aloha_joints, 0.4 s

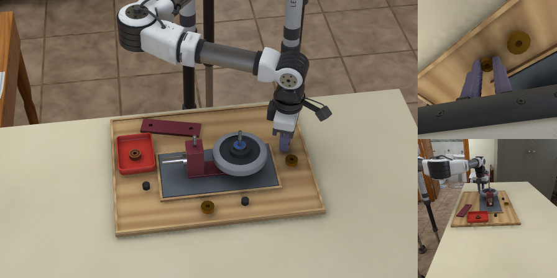R joints 31 90 -92 117 -91 88 -1, 630 204 28, 1 0 -100, 100 -5 1, 18. Torso joints 603. Base. Camera 1763 281 1227, -67 -15 -73, -21 98 -1
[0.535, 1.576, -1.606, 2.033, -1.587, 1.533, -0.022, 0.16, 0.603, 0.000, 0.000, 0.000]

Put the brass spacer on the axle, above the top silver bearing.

[0.581, 1.668, -1.469, 1.984, -1.447, 1.619, -0.110, 0.00, 0.603, 0.000, 0.000, 0.000]
